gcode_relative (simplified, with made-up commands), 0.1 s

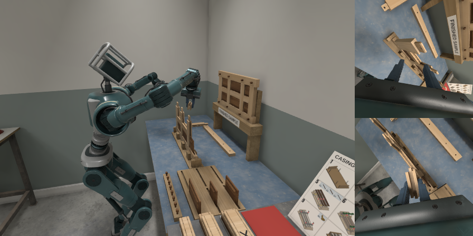R 493 -96 363, 4 38 -92, 89 -44 -14, 21. L 428 282 318, 50 -27 -82, 49 -69 53, 50. Base. Camera 164 -1221 692, 20 92 -33, 97 -23 -3

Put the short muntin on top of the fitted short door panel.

T1 G91 G1 X2.5 Y-12.3 Z-3.0 A-0.8 B-1.3 C3.6 S0.3
T2 G91 G1 X-3.6 Y21.1 Z-4.9 A3.4 B1.1 C1.5 S50.2
